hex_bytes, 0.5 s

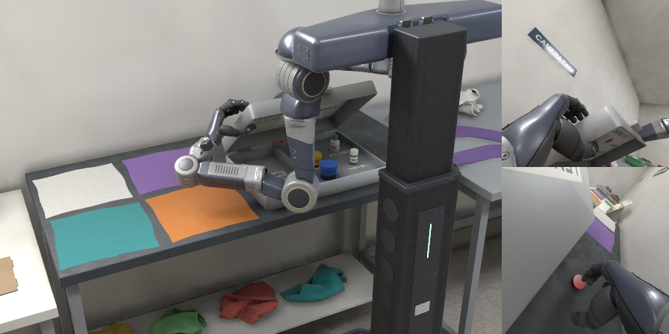R 94 870 2031, 0 100 -1, -90 0 -43, 57, tips 15 11 125, 23 83 125, 6 83 125, -10 40 66, -21 39 60. L -33 692 1687, 91 0 42, 29 72 -63, 50, tips 15 -14 124, 21 -79 125, 4 -79 126, -13 -80 121, -27 -82 109. Base. Camera 924, -2 45 89, 100 3 0

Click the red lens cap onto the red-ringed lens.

8289F49548008008006848008008008008008008008008008008008008008008008008017FB8008008007E98087F3800800800800800800800800800800800800800800800800
